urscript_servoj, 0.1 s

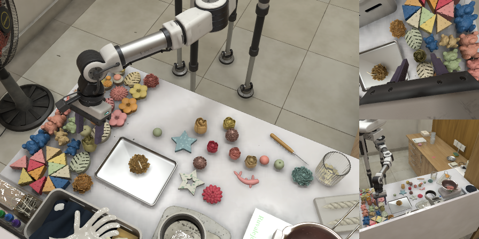R joints 38 97 98 43 93 69 -33, 654 -665 820, 27 -30 -92, -76 -65 -1, 58. Torso joints 506. Camera 1211 -548 1681, -51 14 -85, 30 95 -2
servoj([0.6622, 1.6866, 1.7141, 0.7521, 1.6168, 1.2100, -0.5783])
rq_move(120)
set_torso([0.506])

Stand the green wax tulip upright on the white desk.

servoj([0.7031, 1.6480, 1.7204, 0.6656, 1.6215, 1.1808, -0.5358])
